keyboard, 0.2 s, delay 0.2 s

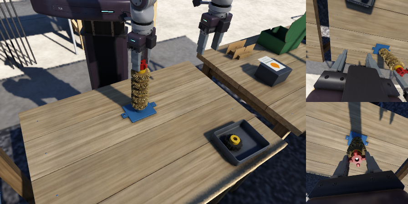R -14 406 591, 0 100 0, 52 0 86, 49. L 224 359 644, 1 100 0, -86 0 -52, 60. Base. Camera 1414, 5 71 70, 100 -7 0

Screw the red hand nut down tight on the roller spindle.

R> e22 x9
